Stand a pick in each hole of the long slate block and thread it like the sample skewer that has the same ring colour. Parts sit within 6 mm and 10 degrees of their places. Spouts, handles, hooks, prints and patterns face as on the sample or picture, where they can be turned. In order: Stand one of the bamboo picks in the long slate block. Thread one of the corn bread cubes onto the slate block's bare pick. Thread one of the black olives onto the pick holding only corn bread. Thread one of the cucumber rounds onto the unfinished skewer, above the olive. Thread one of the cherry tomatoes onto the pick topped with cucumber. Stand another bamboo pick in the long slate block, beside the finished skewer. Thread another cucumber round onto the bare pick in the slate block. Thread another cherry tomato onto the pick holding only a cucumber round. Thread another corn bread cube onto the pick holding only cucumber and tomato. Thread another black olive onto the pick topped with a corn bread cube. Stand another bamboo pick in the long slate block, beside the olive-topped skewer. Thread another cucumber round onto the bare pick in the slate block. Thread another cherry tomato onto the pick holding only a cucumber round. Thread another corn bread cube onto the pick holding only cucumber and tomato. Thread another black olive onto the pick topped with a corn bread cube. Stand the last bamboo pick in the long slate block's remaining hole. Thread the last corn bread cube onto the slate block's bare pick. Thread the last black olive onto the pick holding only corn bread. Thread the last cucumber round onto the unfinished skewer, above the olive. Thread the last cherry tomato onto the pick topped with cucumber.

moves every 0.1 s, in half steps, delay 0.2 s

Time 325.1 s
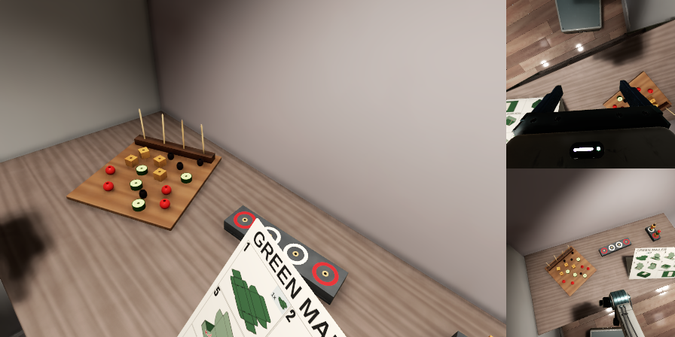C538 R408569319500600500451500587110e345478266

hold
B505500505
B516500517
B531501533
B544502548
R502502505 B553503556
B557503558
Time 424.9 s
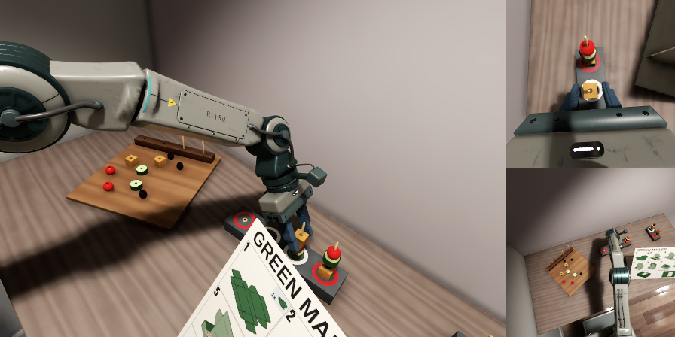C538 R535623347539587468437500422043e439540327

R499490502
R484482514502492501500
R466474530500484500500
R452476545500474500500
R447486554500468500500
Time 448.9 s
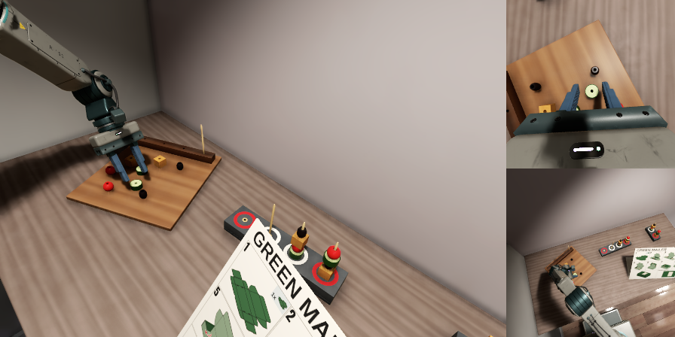C538 R434631399539587469437500422043e387520358

R500518500
R500508500
hold
R500500500
R500500500500500500481
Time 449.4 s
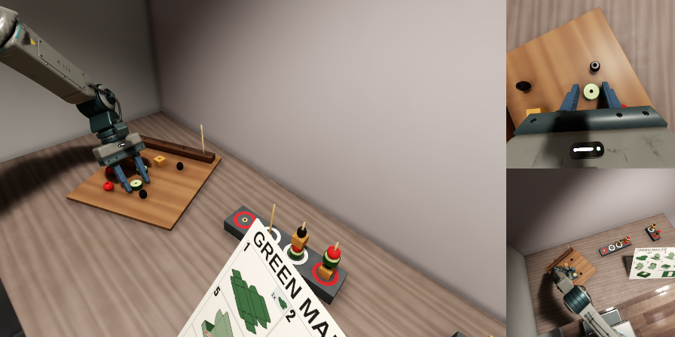C538 R434637399539587469437500422043e388523359

hold
hold
hold
hold
hold
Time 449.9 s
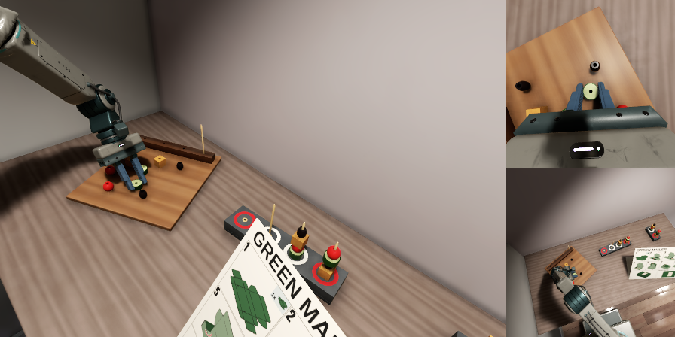C538 R434637399539587469437500422027e388523360

R503478499
R511456497
R535446485
R561446471
R579450465
R585456463
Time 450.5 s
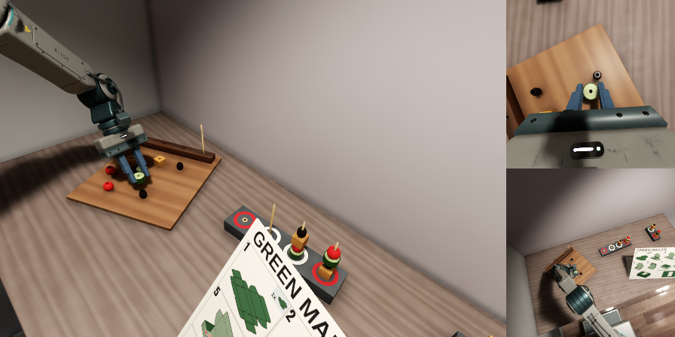C538 R443625395539587469437500422027e390517354

R588460462
R589462463
R590462461
R590466461
R590468461
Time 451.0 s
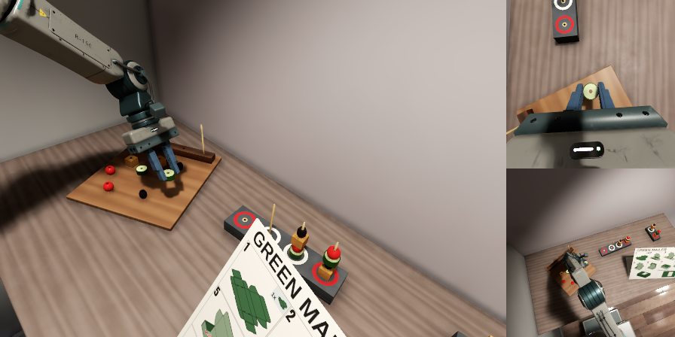C538 R465615386538587469437500422027e401512345

R590468461
R590470461
R590472461
R591472460
R591472460
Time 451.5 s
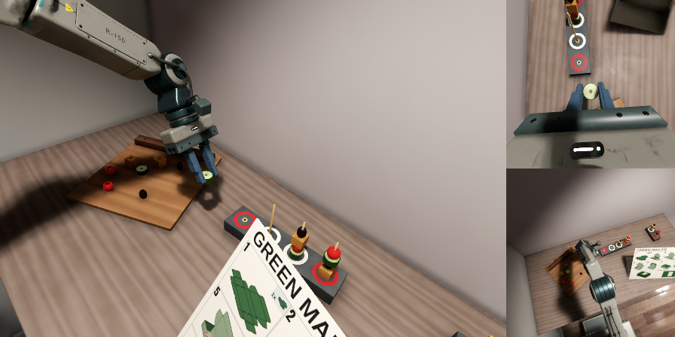C538 R491606374538587468437500422027e412514338

R588476462
R582482464
R567490472
R549500480
R525506491
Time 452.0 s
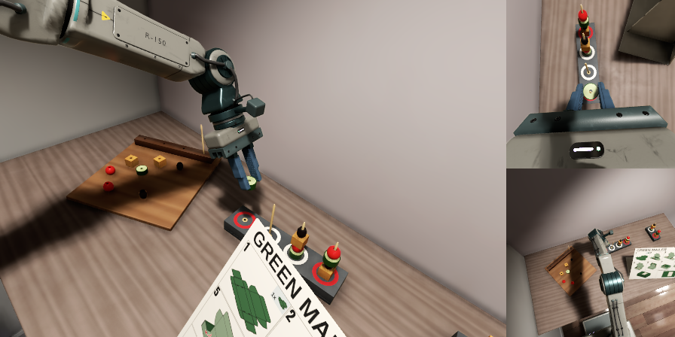C538 R513602364538587469437500423027e423520333

R508508497
R500504500
hold
hold
hold
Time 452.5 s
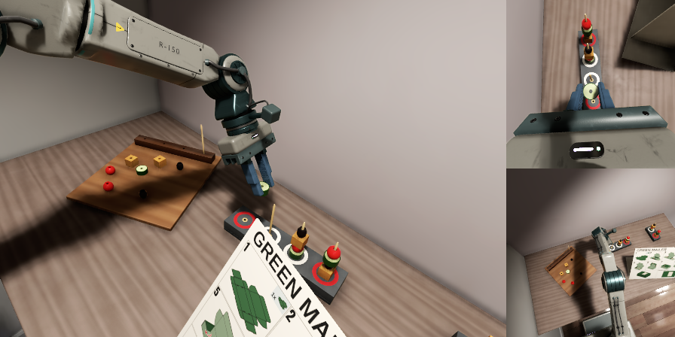C538 R515603363539587469437500422027e425522332

R512500490
R526502480
R532506474
R528508476
R519510485
R510512494
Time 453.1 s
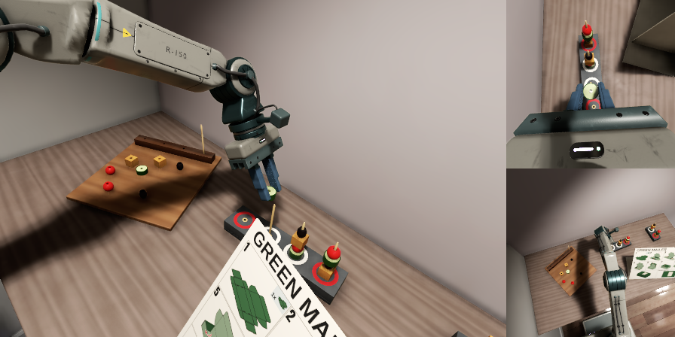C538 R520604359538587469437500422027e428524330

R503516499
R500520500
R500530500
R500538500
R498548499
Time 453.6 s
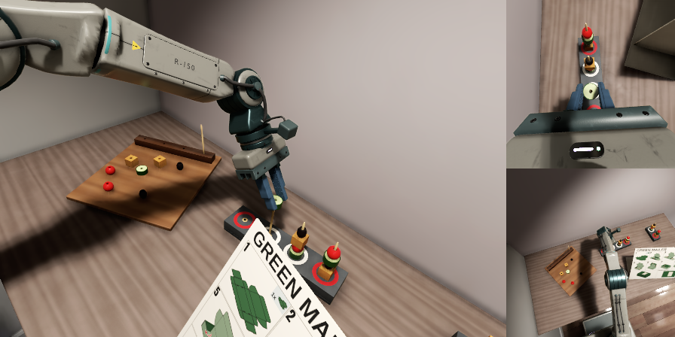C538 R522609358539587469437500422027e430527331

R498550499
R500548500
R500548500
R500550500
R500550500
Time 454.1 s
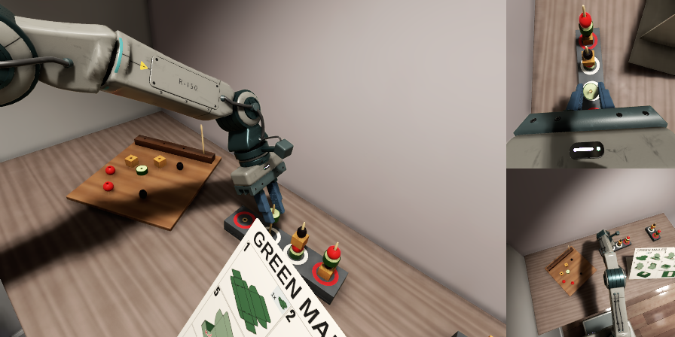C538 R522619358539587469437500422027e432532333

R500548500
R500546500
R500538500
R500528500
hold
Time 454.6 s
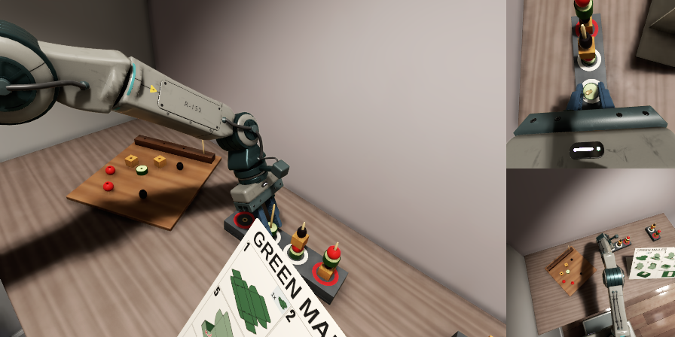C538 R521631358539587469437500422027e433538334

hold
hold
R500504500500500500516
R500502500
hold
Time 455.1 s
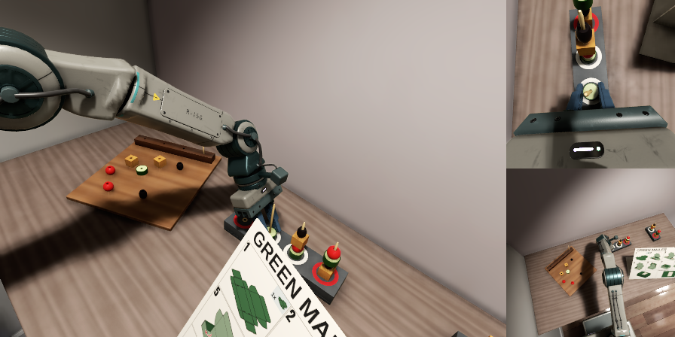C538 R521632358539587469437500422043e433538335

R501496498
R501494498
R497490501
R478480511
R454470523
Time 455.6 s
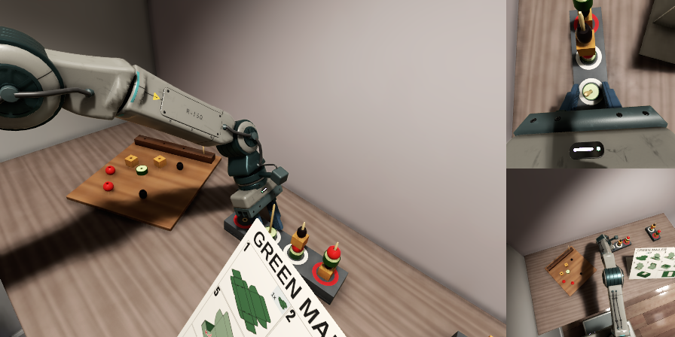C538 R521631358539587469437500422043e433538334

R430470531
R413478533
R405484534
R403486535
R402488532
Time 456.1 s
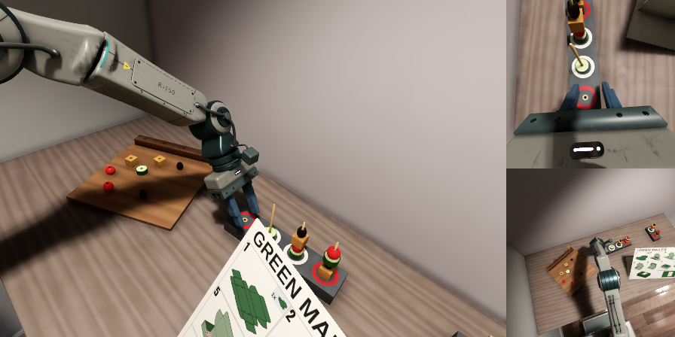C538 R500624367539587469437500422043e422525339

R402492532
R402494532
R402494532
R402494532
R402496532e442480519
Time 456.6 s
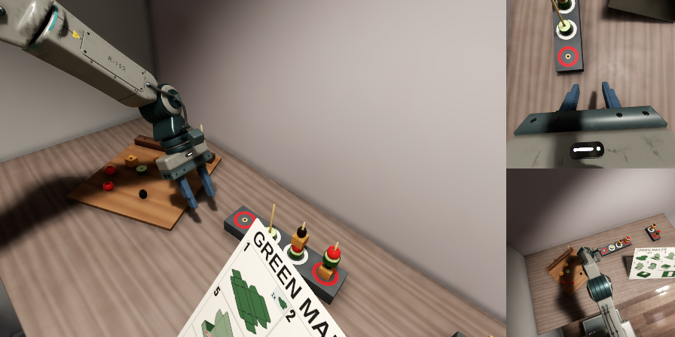C538 R473622376539587469437500422043e406515344

R402496532
R402498532
R402498532
R402500532
R402500532
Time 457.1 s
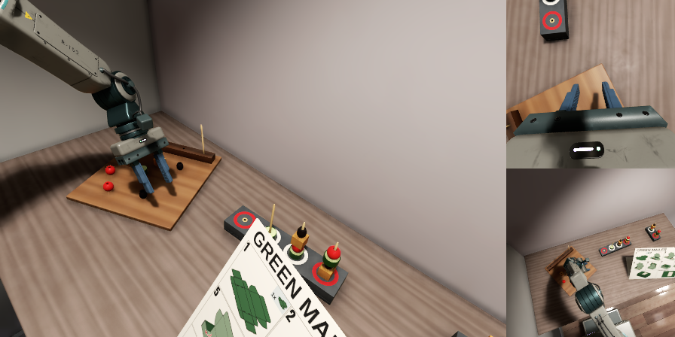C538 R447621385539587469437500422043e392510348

R403502530
R407504530
R414506527
R430510522
R451512515
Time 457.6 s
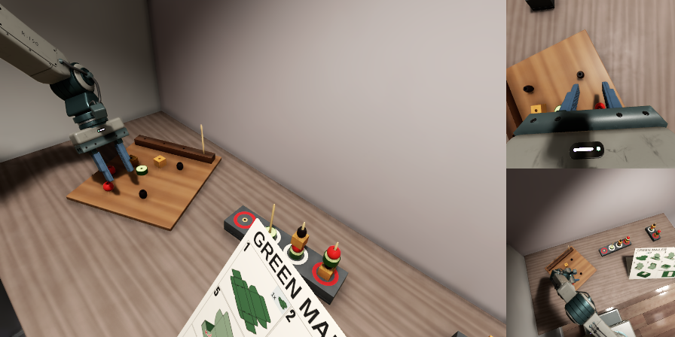C538 R424622393539587469437500422043e380509352

R476514508
R492512503
hold
R502502501
hold
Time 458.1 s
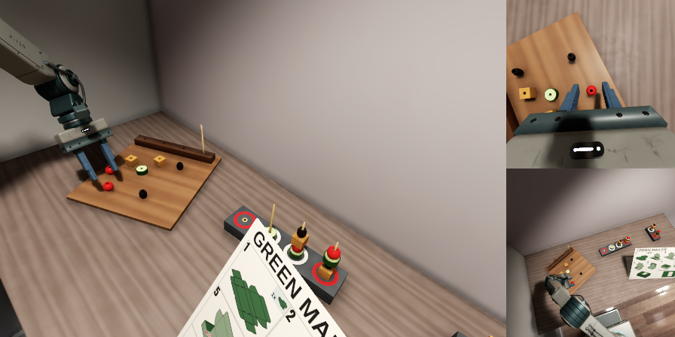C538 R417625395539587468437500422043e377511354

hold
R500518500
R500536500
R500544500
R500542500
R500532500
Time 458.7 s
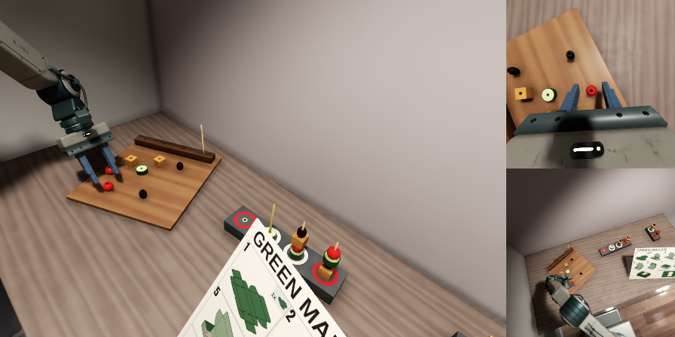C538 R417631395539587468437500422043e377515357

R500520500
R500508500
R500502500
R500500500500500500477
hold
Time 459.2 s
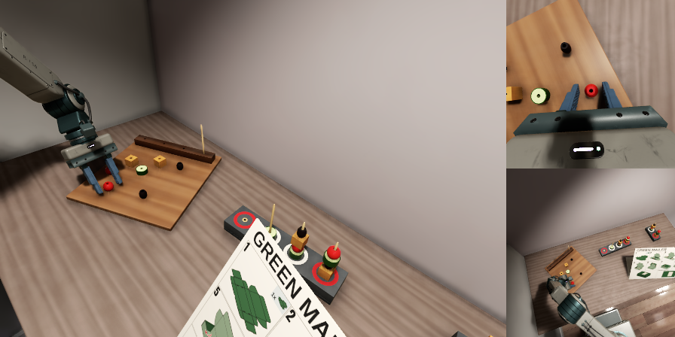C538 R417636395539587469437500422043e378518359

hold
hold
hold
hold
R504478497
R514456496
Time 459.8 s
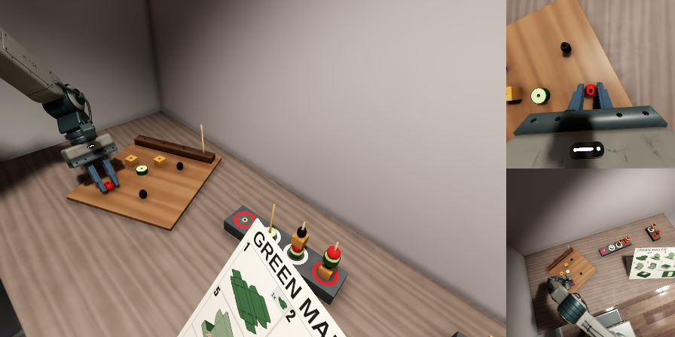C538 R417636395539587468437500422024e378518359

R541446487
R568450477
R587454471
R593460470
R595462469
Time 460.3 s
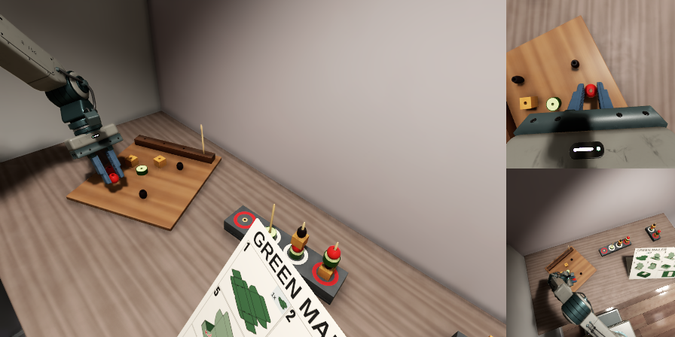C538 R427625392539587469437500422024e383510352

R597464470
R597466470
R598470468
R598470468
R597470470
